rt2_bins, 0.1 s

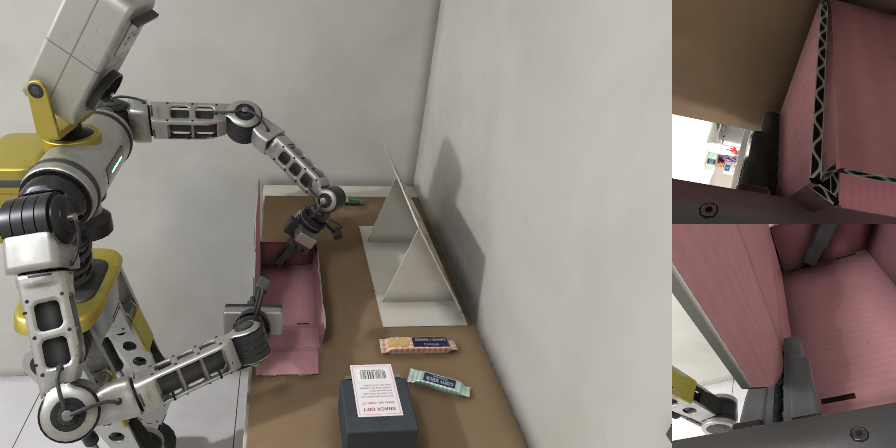R 378 -104 70, 0 94 -35, 100 -1 -2, 3. L 429 112 31, -57 0 -82, -1 -100 0, 9. Base. Camera 432 -978 808, 10 85 -52, 99 -9 6

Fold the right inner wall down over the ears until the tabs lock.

0 128 128 128 128 128 128 255 128 128 128 128 128 128 236 128 128 128
